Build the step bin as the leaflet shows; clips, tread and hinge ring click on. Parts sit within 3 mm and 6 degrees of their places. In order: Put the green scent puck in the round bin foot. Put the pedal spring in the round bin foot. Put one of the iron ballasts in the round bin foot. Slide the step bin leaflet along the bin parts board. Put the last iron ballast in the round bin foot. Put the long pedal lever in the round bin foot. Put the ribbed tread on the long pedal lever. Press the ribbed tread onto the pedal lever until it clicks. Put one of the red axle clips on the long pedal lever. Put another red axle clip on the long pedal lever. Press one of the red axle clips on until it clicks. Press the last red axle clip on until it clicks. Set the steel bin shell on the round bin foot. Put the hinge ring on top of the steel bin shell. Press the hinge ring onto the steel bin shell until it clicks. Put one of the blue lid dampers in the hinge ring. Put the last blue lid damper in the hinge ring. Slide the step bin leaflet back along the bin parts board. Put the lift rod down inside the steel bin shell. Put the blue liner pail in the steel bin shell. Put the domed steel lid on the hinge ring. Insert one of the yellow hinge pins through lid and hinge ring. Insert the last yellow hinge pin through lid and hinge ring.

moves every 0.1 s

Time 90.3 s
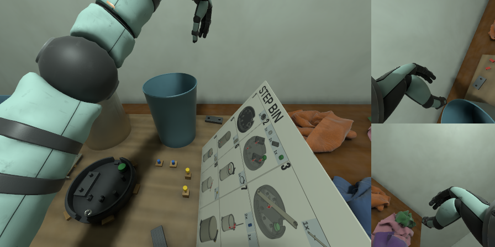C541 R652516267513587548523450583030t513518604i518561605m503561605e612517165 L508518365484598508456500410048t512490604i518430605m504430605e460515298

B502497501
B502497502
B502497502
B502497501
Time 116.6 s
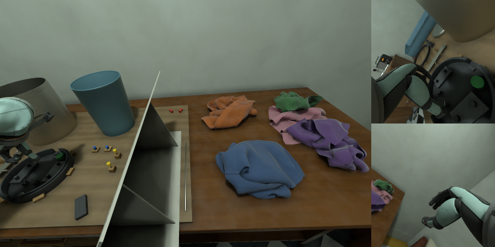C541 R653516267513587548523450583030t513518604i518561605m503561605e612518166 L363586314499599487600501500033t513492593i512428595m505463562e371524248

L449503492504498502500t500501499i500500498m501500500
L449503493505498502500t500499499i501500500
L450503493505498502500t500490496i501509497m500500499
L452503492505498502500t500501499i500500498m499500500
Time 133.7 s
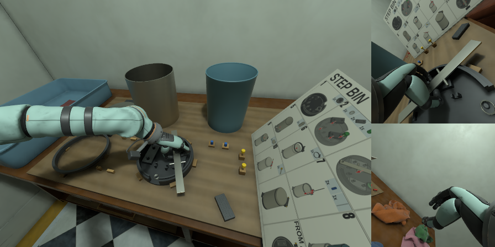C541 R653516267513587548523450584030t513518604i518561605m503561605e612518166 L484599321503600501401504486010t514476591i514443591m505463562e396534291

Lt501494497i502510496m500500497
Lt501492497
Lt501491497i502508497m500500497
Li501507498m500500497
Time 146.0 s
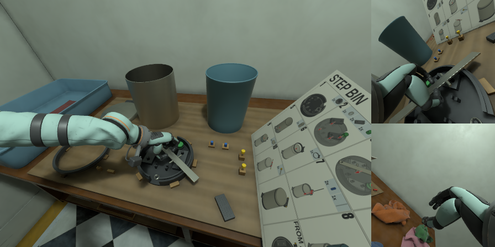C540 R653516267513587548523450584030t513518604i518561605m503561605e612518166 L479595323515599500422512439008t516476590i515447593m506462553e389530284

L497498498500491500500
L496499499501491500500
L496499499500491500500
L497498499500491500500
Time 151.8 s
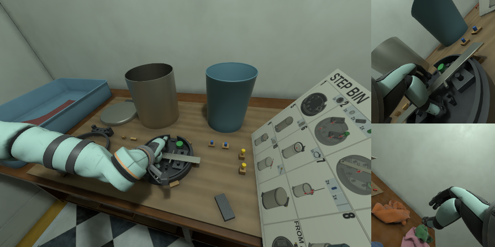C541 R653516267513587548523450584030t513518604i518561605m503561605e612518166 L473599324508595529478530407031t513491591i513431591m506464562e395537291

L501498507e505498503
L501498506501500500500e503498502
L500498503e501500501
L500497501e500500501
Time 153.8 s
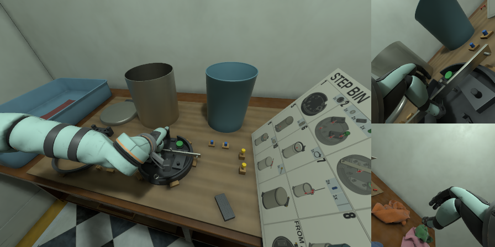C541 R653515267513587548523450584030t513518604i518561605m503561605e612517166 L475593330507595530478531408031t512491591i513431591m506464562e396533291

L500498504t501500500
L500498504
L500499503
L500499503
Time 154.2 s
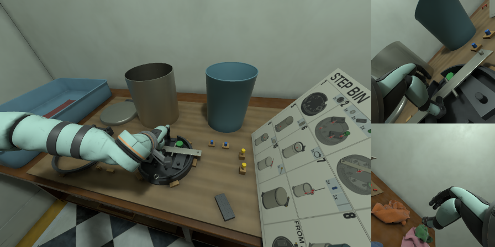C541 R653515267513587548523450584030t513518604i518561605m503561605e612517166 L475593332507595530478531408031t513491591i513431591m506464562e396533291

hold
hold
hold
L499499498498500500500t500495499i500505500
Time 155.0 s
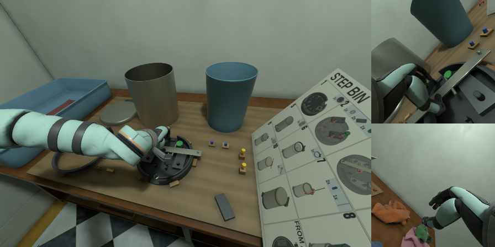C541 R653515267513587548523450584030t513518604i518561605m503561605e612517166 L475594331506597522477523405024t513486590i513435591m506464562e396532291

L498501497494500501500t500499500i500501500m500500501
L498501497495500501500t500497500i501505499m500500499
L498501497495500501500t500501501i500499501m500500501
L498501497495500501500
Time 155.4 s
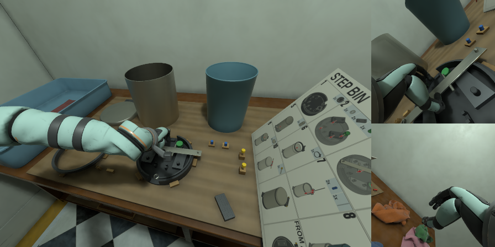C541 R653515267513587548523450584030t513518604i518561605m503561605e612517166 L475595330504599515477515404020t513484590i514439591m506464562e396531291

L498501496494500501500
L498501496494500502500t500501500
L499501497495500502500
L499504498
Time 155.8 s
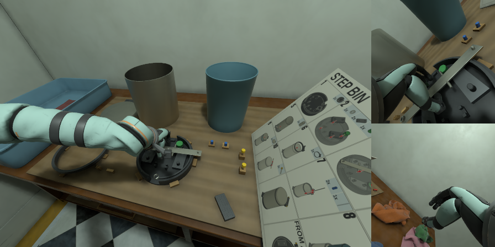C541 R653515267513587548523450584030t513518604i518561605m503561605e612517166 L474596329502600506477506403022t513485591i514436592m506464562e397530291

L499506499499500500500
L499504499
hold
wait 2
L499498499
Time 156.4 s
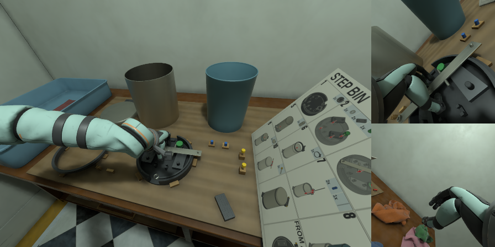C541 R653515267513587548523450584030t513518604i518561605m503561605e612517166 L474598328502600505477505403022t513485591i514436592m506464562e397531292

L498497498
hold
hold
hold
Lt500495500i500505500
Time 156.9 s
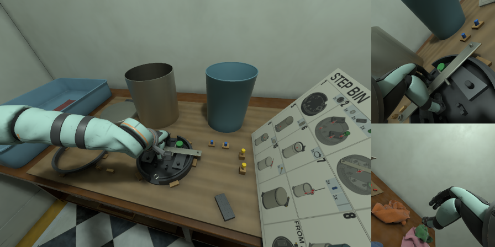C541 R653515267513587548523450584030t513518604i518561605m503561605e612517166 L474598328502600505477505403022t513485591i514436592m506464562e397531291

hold
Lt501496500i501505500
Lt501497500i501505500
Li501505500
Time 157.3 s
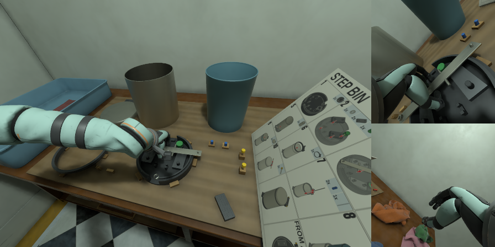C541 R653515267513587548523450584030t513518604i518561605m503561605e612517166 L474598328502600505477505403014t514480591i515443592m506464562e397531291

Lt500498500i500505500
Lt500498500i499499500
Lt500497500
Lt501496500i500498500
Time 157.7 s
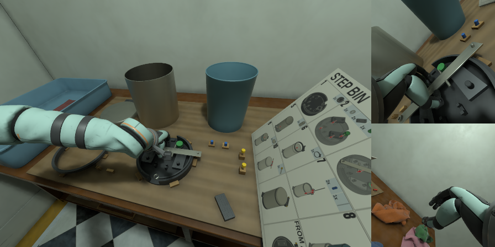C541 R653515267513587548523450584030t513518604i518561605m503561605e612517166 L474598328502600505477505403012t514478591i514444592m506464562e397531291

Lt500498498i501506498m500500499
Lt501495497i502510496m500500497
Lt500492496i502512495
Lt501491497m500500497
Lt501490496i502510496m500500497
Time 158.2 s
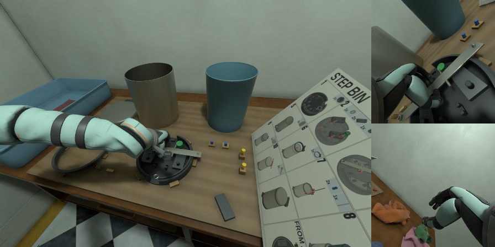C541 R653515267513587548523450584030t513518604i518561605m503561605e612517165 L474598328502600505477505403008t514476590i515447591m506464559e397531291

hold
Lm500500497
Lt501491497
L499496499499500500500
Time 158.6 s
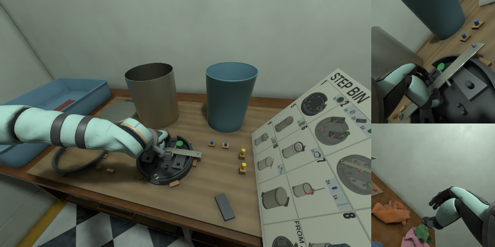C541 R653515267513587548523450584030t513518604i518561605m503561605e612517166 L474597328502600505477505403007t515475590i516447591m506464556e397531291

L499491499498501500500m500500498e501493499
L499489498498504500500
L499493497499508500500
L500496498500511500500m500499498
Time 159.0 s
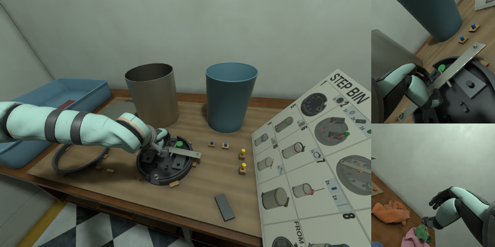C541 R653516267513587548523450584030t513518604i518561605m503561605e612518166 L474595328502600502471503404007t515476590i516447592m506464554e396529290

L499497499500512500500
L499498498500512500500
L499498497500511500500
L499498498500511499500
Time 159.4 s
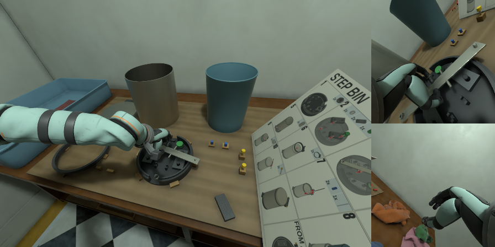C541 R653516267513587548523450584030t513518604i518561605m503561605e612518165 L474595327502600502456503410008t515476590i516447592m506463553e393529287

L499498498500512499500
L499498498500512500500
L499498498500511500500
L499498498500511500500
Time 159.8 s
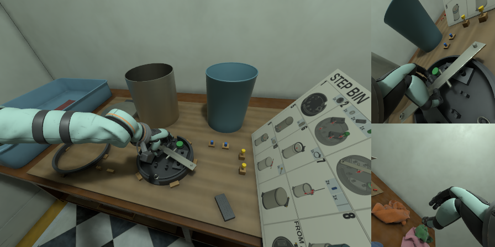C541 R653516267513587548523450584030t513518604i518561605m503561605e612518166 L474595327502600502441503420008t515476590i516447592m506463553e390530285

L499498498500511500500
L499498498500511499500
L499498497500511499500
L500498497500512500500
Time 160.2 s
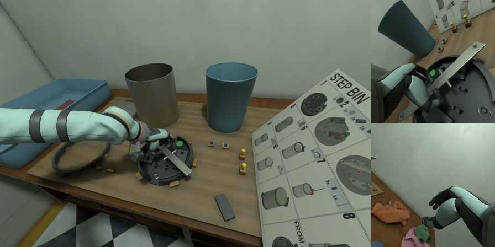C541 R653516267513587548523450584030t513518604i518561605m503561605e612518166 L474595326503600501426503433008t515476590i516447592m506463553e389530284

L500498498500512500500
L500498498500511500500
L499498498500511500500
L499498498500512500500e502497501
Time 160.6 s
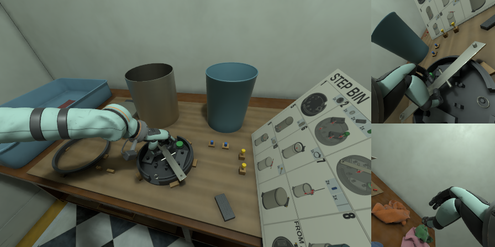C541 R653516267513587548523450584030t513518604i518561605m503561605e612518166 L474595325503600501415503447008t515476590i516447592m506463553e388530283

L499498497500512500500
L499497497501511500500
L500498498500511500500
L500498498500512500500
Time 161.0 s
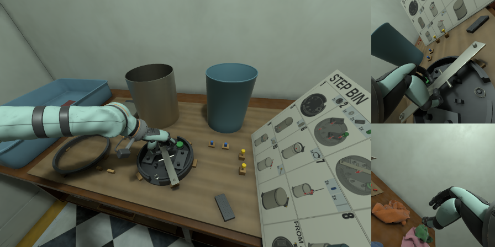C541 R653516267513587548523450584030t513518604i518561605m503561605e612518166 L474595325503600500407503463008t515476590i516447592m506463553e389530284

L499498498500512500500
L499498498500511500500
L499498497500511500500
L499499497500512500500t502491496
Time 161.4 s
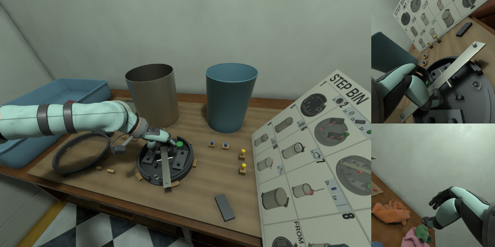C541 R653516267513587548523450584030t513518604i518561605m503561605e612518166 L474595324503600500402503480008t515476590i516447592m506463553e389532285

L499498498500512500500
L499498498500511500500
L500498498500511500500
L500498498500511500500
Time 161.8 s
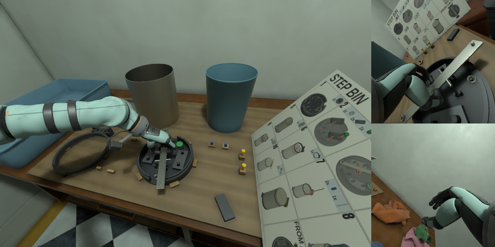C541 R653516267513587548523450584030t513518604i518561605m503561605e612518166 L474595323503600499400503498008t515476590i516447592m506463553e390534286

L499498497500512500500
L499498498500512500500
L500498498500511500500
L499498498500510500500
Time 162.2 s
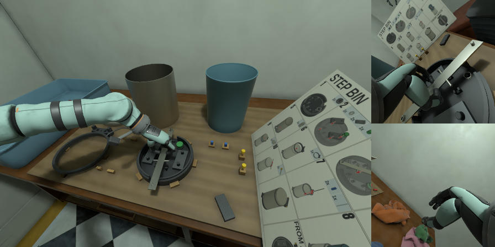C541 R653516267513587548523450584030t513518604i518561605m503561605e612518166 L474595323503600499401503516008t516476590i516447592m506463553e392536288

L499498498500509500500
L500498498500506500500
hold
L499498499
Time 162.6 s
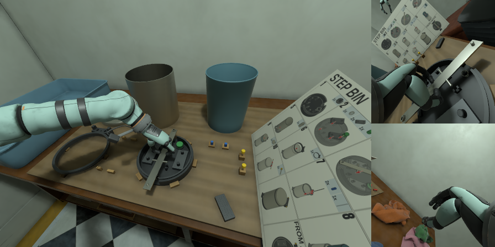C541 R653516267513587548523450584030t513518604i518561605m503561605e612518165 L474595322503600498403503525008t516476590i516447592m506463553e393537289

hold
hold
L498499499503501499500
L498500499505501499500
L498504499504501499500
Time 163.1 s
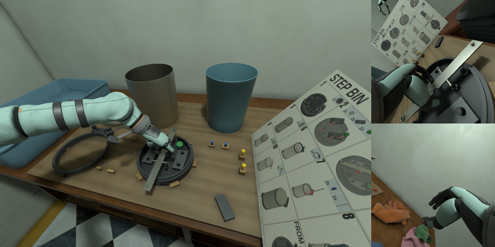C541 R653516267513587548523450584030t513518604i518561605m503561605e612518165 L473595323504600502403503526008t516476590i516447592m506463553e392537289

L499507499
L499505500
hold
hold
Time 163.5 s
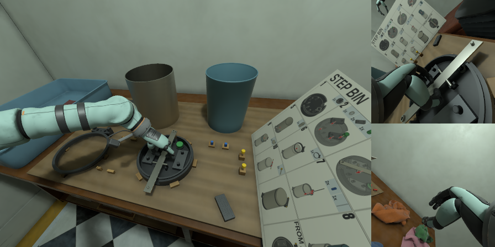C541 R653516267513587548523450584030t513518604i518561605m503561605e612518165 L473598323504600503404503526008t516476590i516447592m506463553e392538289

hold
L500501499e502500502
L500505499e502500502
L500507499
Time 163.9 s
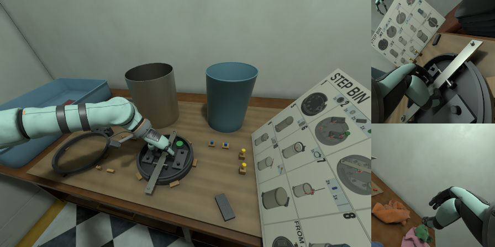C541 R653516267513587548523450584030t513518604i518561605m503561605e612518165 L473600323504600503404503526008t516476590i516447592m506463553e392538289

L500505499
L499502499
L499499499
hold
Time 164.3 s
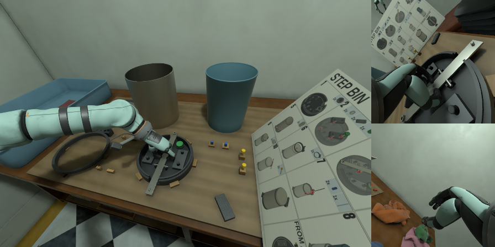C541 R653516267513587548523450584030t513518604i518561605m503561605e612518165 L473601323504600503404503526008t516476590i516447592m506463553e392539289

hold
Lt501495498i500505497
Lt501500500i500501500
Lt500501500i500499500
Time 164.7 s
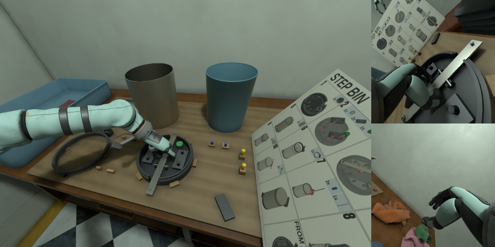C541 R653516267513587548523450584030t513518604i518561605m503561605e612518165 L473601323504600503404503526009t516476591i515446592m506463553e392539289

Lt500502500i501499500
L499499499t499503500i500498500
Lt499505500i499495500m500500502
Lt499503500m500500505
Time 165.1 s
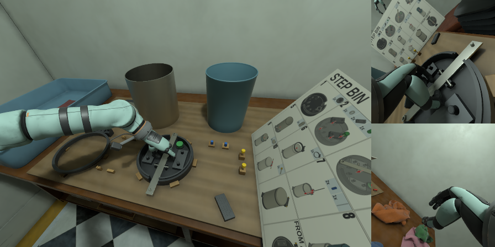C541 R653516267513587548523450584030t513518604i518561605m503561605e612518166 L473601323504600503404503526014t515480591i515443592m506463554e392539289

Lm500502506
Lt499500500i499498500m500501506
Lm500500505
hold
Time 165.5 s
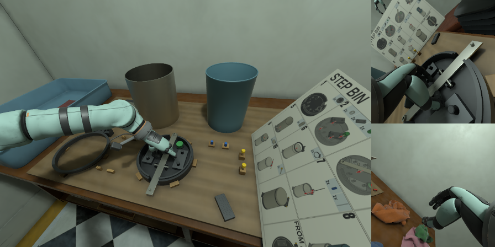C541 R653516267513587548523450584030t513518604i518561605m503561605e612518166 L473601323504600503404503526016t514481591i514441592m506464561e392539289

hold
L499490499
L499482499
L500481499
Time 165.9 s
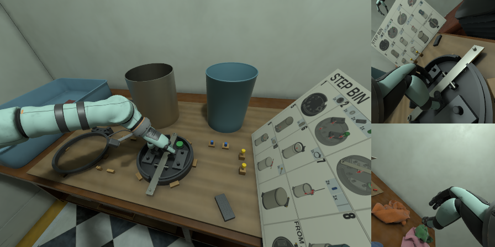C541 R653516267513587548523450584030t513518604i518561605m503561605e612518166 L473597323504600503404503526016t514481591i514441592m506463562e392537289

L500484499
L499491499
hold
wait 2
L500498499t500502503i500497504m499500504
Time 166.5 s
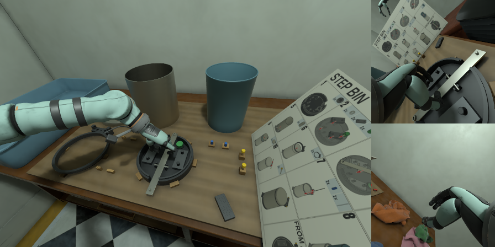C541 R653516267513587548523450584030t513518604i518561605m503561605e612518166 L473594323504600503404503526016t514481591i514441592m506463562e392536288

Lt500509510i500488511m499496519
Lt500521514i501477513m498476538
Lt500525510i503477508m498457538
Lt499520503i504483501m498455524
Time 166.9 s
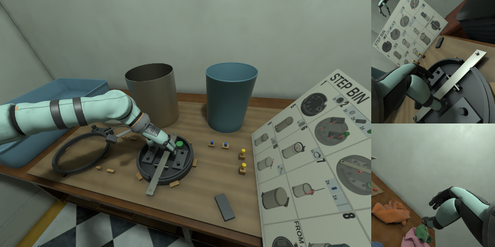C541 R653516267513587548523450584030t513518604i518561605m503561605e612518166 L474594323504600503404503526054t514499605i515418605m503445598e392536288

Lt499511499m501466507
Lt499505498m501483500
Lt499503499
Lm500497500
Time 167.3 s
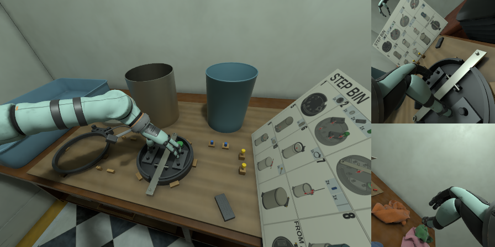C541 R653516267513587548523450584030t513518604i518561605m503561605e612518166 L474594323504600503404503526080t513510603i518411604m504412605e392536288

R499497499 L499497499
R499492498e501494500 L499492499501500500500e500501500
R498485496501500500500e501486498 L499485499e499500498
R498478495e501478497 L499479498501500499500e500496497
